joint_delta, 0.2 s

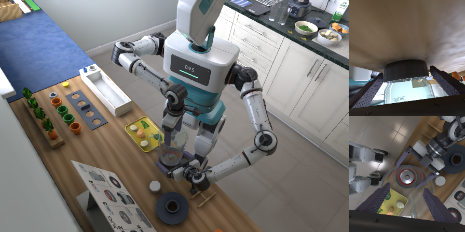R joints 111 -1 -97 83 112 -86 -13, 401 77 1047, 0 0 -100, 100 8 0, 92. L joints 73 42 -103 78 -31 66 -108, 401 75 873, -38 -78 -50, 90 -44 0, 128. Torso joints 388. Base. Camera 1007 376 1939, -60 -30 -75, -51 86 7

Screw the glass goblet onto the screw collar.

R498500503500498497483500 B500500500
